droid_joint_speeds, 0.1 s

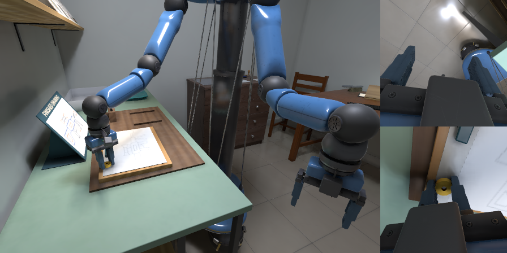R joints -12 38 41 0 -79 105, 626 -104 52, 0 0 -100, -100 7 0, 27. L joints 41 26 73 0 -99 -41, 467 553 115, 0 0 -100, 0 -100 0, 94. Torso joints 729. Base. Camera 922 507 481, -73 -54 -41, -60 80 1

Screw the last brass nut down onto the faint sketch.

[-0.01, 0.01, -0.02, 0.00, 0.02, 1.96, 1.00, 0.00, 0.00, 0.00, 0.00, 0.00, 0.00, 0.00, 0.000, 0.000, 0.000, 0.00]
